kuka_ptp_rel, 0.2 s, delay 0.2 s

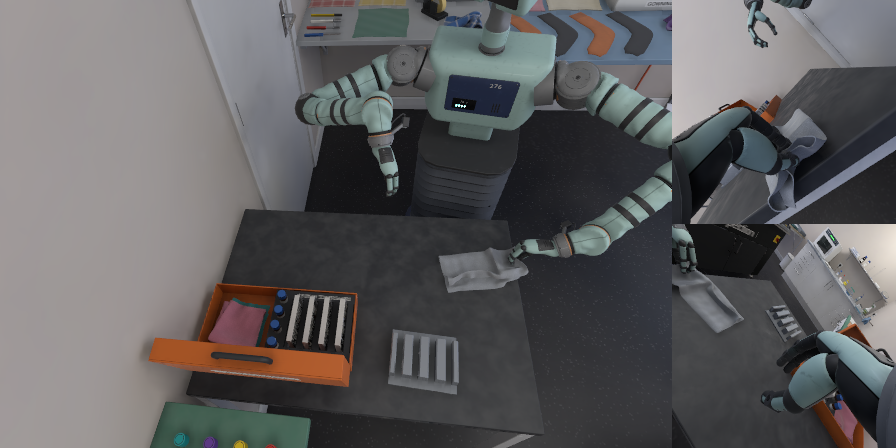R joints 51 65 -23 133 101 -104 72, 427 -183 220, 0 0 -100, 88 47 0, 36, tips 13 15 104, 18 63 105, 3 64 105. L joints 64 76 -94 104 6 28 43, 441 188 25, 15 -44 -88, -29 84 -47, 0, tips 12 -32 105, 16 -42 105, 2 -39 105. Torso joints 244. Base. Camera 1118 -35 1010, -54 -25 -80, -32 94 -8

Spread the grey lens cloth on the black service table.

R: GRIP(35.7)
L: PTP_REL {A1 0.82, A2 -0.11, A3 -0.71, A4 0.20, A5 -0.17, A6 -0.61, A7 0.83}
